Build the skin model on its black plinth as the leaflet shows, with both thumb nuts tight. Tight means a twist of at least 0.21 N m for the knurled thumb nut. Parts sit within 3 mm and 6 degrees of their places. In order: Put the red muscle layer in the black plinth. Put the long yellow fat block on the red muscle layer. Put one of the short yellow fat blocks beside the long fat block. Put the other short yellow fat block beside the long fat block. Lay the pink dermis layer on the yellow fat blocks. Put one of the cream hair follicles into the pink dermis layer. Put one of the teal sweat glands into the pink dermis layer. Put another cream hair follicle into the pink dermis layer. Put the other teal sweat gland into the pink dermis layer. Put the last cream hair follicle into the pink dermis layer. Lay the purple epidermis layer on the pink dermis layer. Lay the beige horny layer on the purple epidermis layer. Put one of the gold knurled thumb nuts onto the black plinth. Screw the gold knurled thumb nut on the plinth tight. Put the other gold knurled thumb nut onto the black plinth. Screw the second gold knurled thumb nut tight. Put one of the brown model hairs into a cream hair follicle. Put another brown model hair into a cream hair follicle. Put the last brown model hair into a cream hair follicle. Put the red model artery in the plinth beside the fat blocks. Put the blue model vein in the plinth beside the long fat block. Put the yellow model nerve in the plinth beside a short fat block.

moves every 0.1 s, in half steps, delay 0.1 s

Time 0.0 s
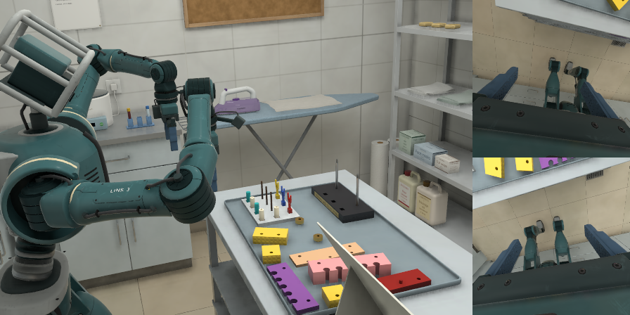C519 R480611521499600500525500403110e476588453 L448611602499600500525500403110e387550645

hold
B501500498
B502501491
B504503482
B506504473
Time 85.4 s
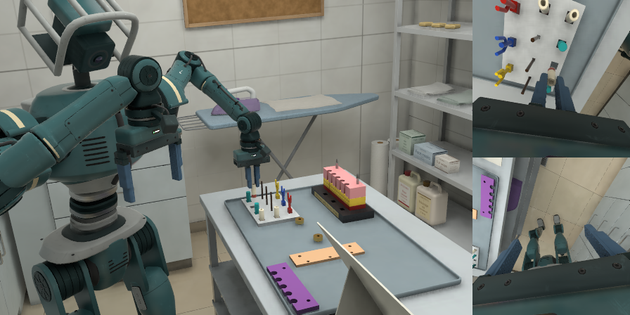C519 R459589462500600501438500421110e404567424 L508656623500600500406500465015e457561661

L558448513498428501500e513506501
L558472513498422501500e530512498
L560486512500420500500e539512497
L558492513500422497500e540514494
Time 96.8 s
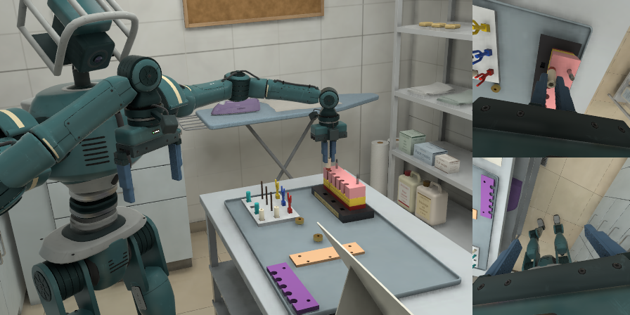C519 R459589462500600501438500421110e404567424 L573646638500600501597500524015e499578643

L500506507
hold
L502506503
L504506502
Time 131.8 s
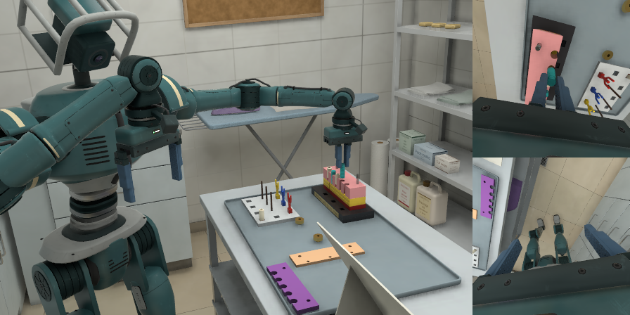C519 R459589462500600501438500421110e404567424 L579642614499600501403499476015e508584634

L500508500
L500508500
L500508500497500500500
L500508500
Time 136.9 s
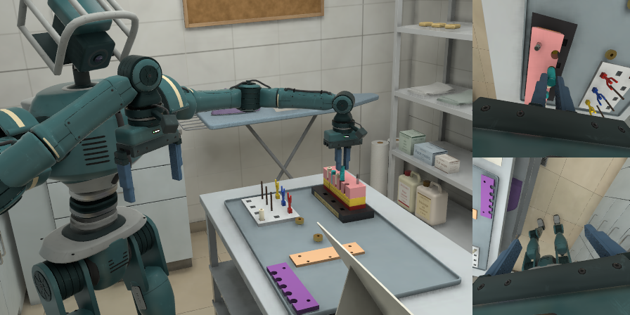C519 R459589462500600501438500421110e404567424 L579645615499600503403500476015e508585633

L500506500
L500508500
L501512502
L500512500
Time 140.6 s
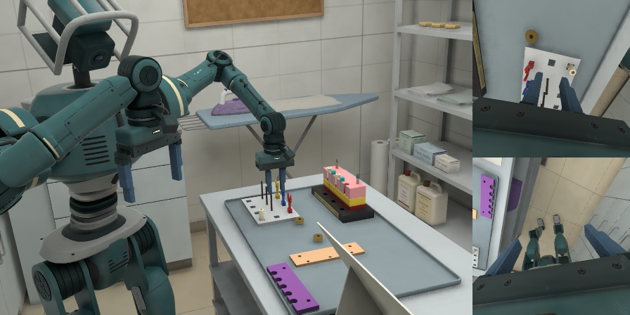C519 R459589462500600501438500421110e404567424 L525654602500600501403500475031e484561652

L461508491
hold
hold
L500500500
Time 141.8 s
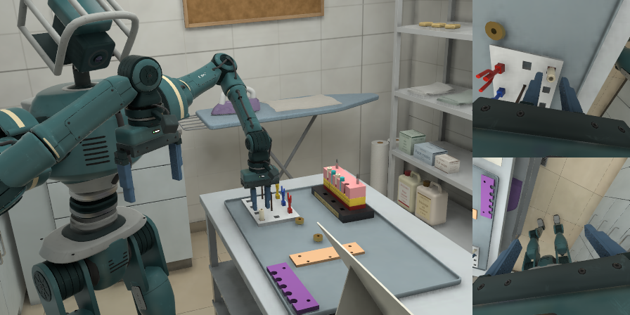C519 R460589462500600501438500421110e404567424 L512668598499600500403499475031e488564651

hold
L500502500
L500500500500500500478
hold
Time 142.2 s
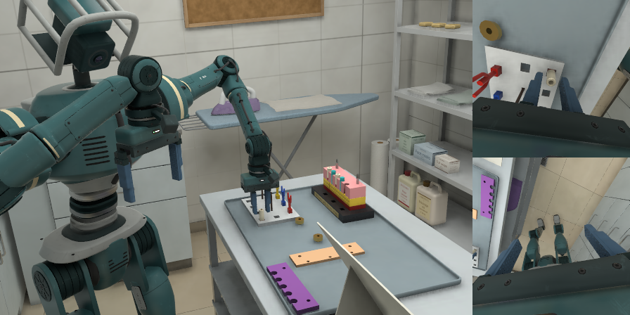C519 R459589462500600501438500421110e404567424 L512670599499600500403499475031e489566650

hold
hold
hold
L500500500500500500494
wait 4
L503476500
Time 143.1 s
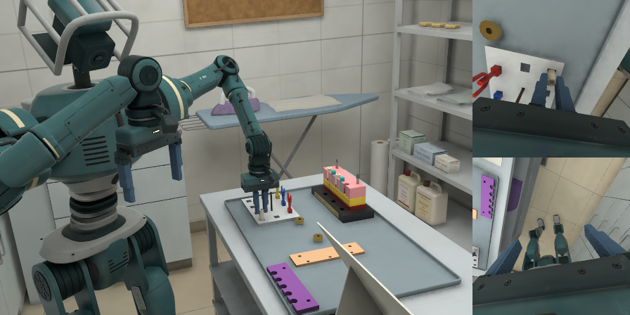C519 R459589462500600501438500421110e404567424 L512670599499600500403499475015e489566650

L507452500500498500500
L520438503500480500500
L531436505500460500500
L542444504499442498500
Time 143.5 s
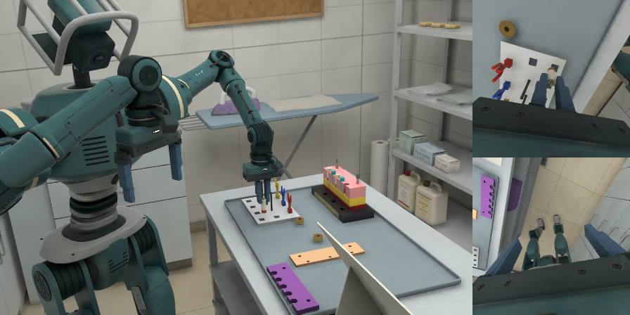C519 R459589462500600501438500421110e404567424 L515660599499600500406499466015e486562652

L552452505499428498500e490504507
L559456507498422501500
L562462508498422501500
L559470507500422500500
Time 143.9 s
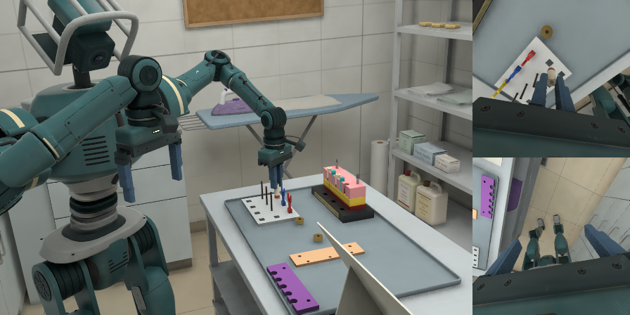C519 R459589462500600501438500421110e404567424 L527649600499600499437499422015e483561653

L558474505500422500500
L558480505500424500500
L558484505499422498500
L559488507499420498500
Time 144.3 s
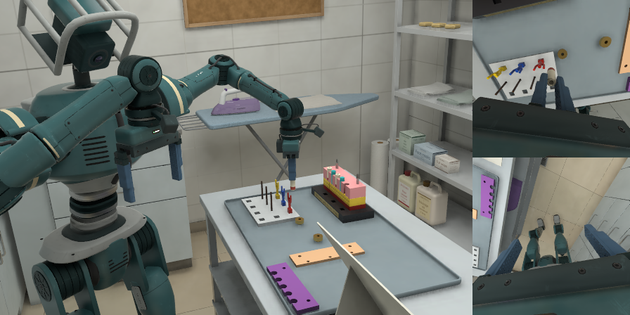C519 R459589462500600501438500421110e404567424 L540644602500600499491499400015e487565651

L556488507500424500500
L556488507502424499500
L559490507502422499500
L557490508500422500500
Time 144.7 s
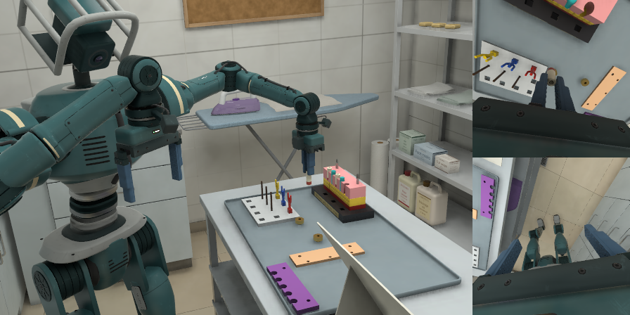C519 R459589462500600501438500421110e404567424 L552641603501600500548500412015e493570648

L557490508500420500500
L557488508500422500500
L558488505500422500500
L558490505502422499500
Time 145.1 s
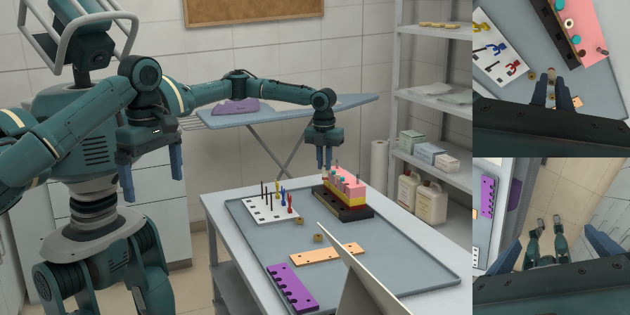C519 R459589462500600501438500421110e404567424 L565639605500600500589500454015e499577643

L556492507503422500500e534528461
L556494507500424500500e536522457
L552500505500430500500e533518457
L538518505502456499500
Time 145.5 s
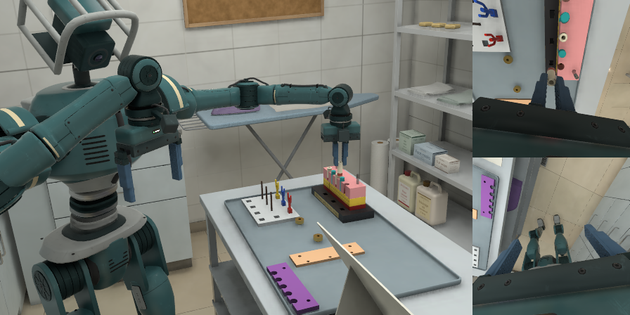C519 R459589462500600501438500421110e404566424 L577637606499600500599501510015e507583635

L522528504502482499500
L508522501
L503508500
hold
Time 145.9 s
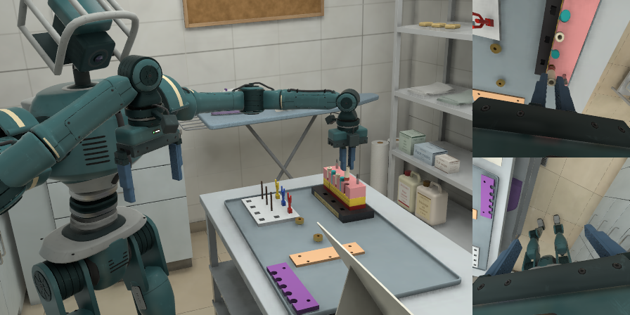C519 R460589462500600501438500421110e404567424 L581642607499600501597500525015e510586629

hold
L500504500
L500510500502502499500
L500512500
L500508500
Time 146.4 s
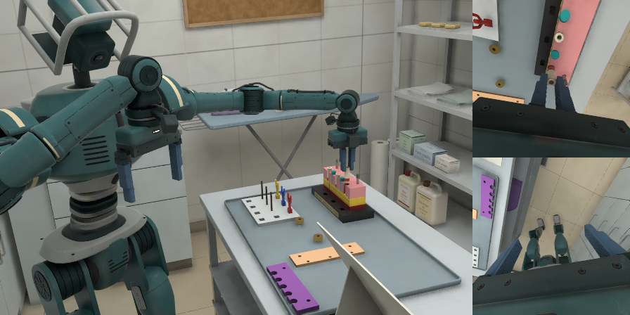C519 R459589462500600501438500421110e404567424 L581643607500600502597500524015e510586630

L500506500
hold
hold
hold
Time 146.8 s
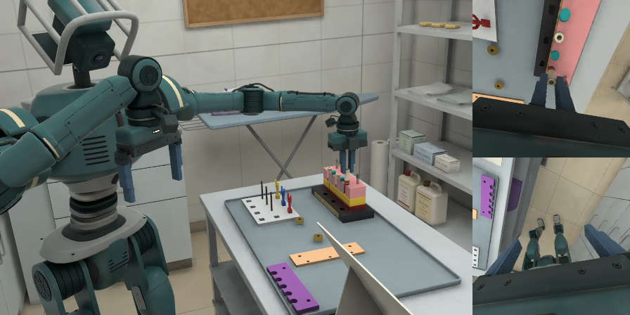C519 R459589462500600501438500421110e404567424 L581644607500600502597499524015e510587630

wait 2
L500500503
L500502503
L500506500
L500506500
L500506500
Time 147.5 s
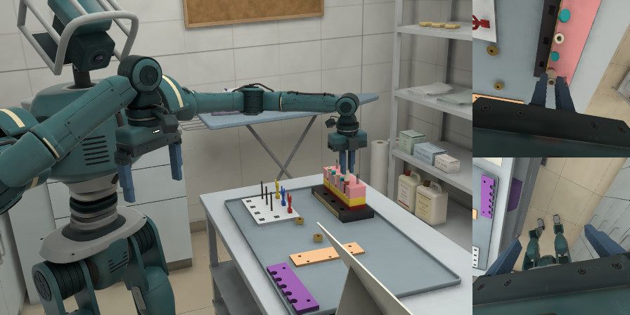C519 R459589462500600501438500421110e404567424 L581645607500600502597500524015e510587630

L500508500
L500512500
L500510500
L500510500501500502500
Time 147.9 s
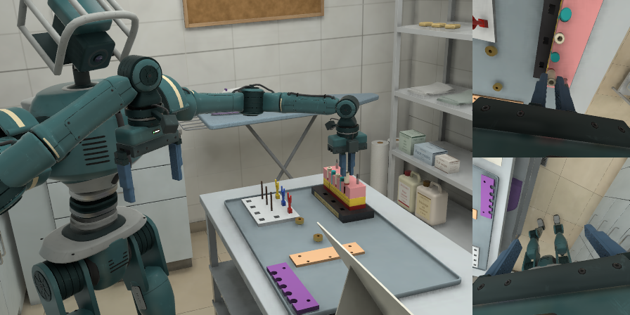C519 R459589462500600501438500421110e404567424 L581647607500600502597500524015e510587630

L500510500
L500510500
L500510500
L500510500
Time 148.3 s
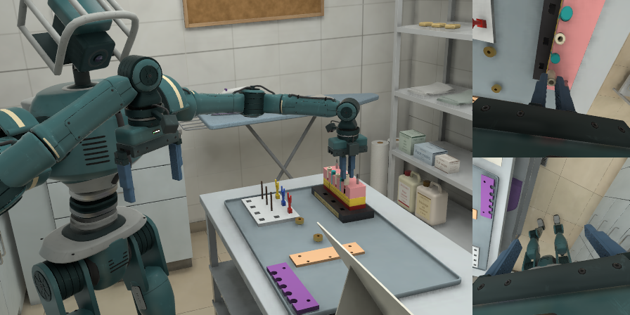C519 R460589462500600501438500421110e404567424 L581649607499600502597500524015e511588629

L500510500
L500510500
L500510500
L500510500
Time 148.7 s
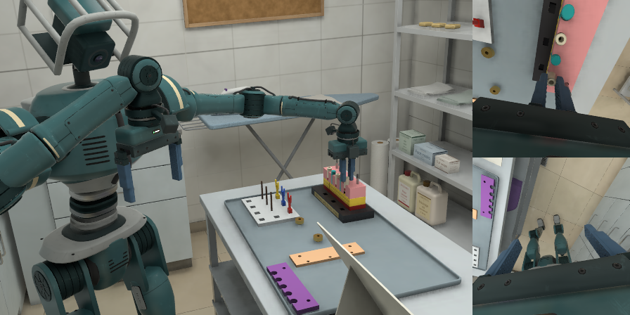C519 R459589462500600501438500421110e404567424 L581651607499600502597500524015e511589629

L500510500
L500510500
L500510500
L500508500
